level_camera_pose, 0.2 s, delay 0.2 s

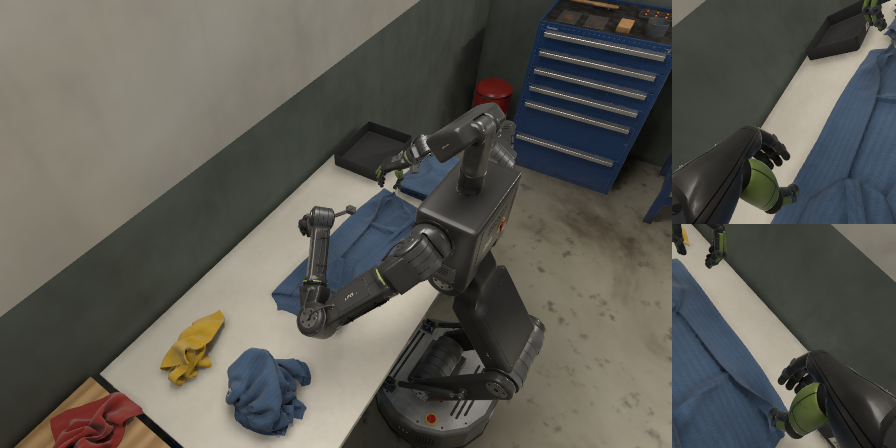R 131 1152 1278, -9 100 2, -95 -9 29, 33, tips 15 23 124, 21 71 125, 4 71 125, -13 72 122, -28 74 109. L -123 1152 1030, 0 100 0, 39 0 -92, 34, tips 15 -22 124, 21 -72 126, 4 -71 126, -12 -72 122, -28 -74 109. Base. Camera 1294, -4 73 69, 100 6 0
R533788569491600502405491529033t500500500i500500500m500500500r500500500l500500500 L469788507500600500539500408034t500500500i500500500m500500500r500500500l500500500 B500500500

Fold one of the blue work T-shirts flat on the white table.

R534788570492600502405491529033t500501500i500499500 L470788508499600500539500408034 B478442500
